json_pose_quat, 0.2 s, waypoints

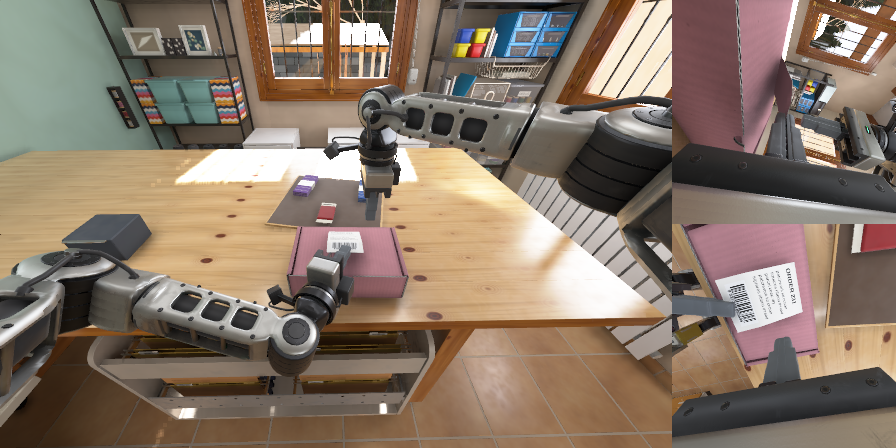R 534 -74 158, 0 0 -100, 100 -1 0, 0. L 464 -17 111, 93 -36 -11, 12 0 99, 0. Base. Head 0 38. Camera 126 0 449, 79 0 -62, 0 -100 0
{"right": {"position": [0.534, -0.074, 0.158], "rotation": [0.001, -0.711, -0.703, 0.003], "gripper": 0.000}, "left": {"position": [0.464, -0.017, 0.111], "rotation": [0.557, 0.606, 0.435, 0.365], "gripper": 0.000}, "base": [0.000, 0.000, 0.000], "head": [0.000, 0.664]}

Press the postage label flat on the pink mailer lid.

{"right": {"position": [0.537, -0.044, 0.144], "rotation": [-0.002, -0.714, -0.700, -0.001]}, "left": {"position": [0.460, -0.018, 0.097]}}
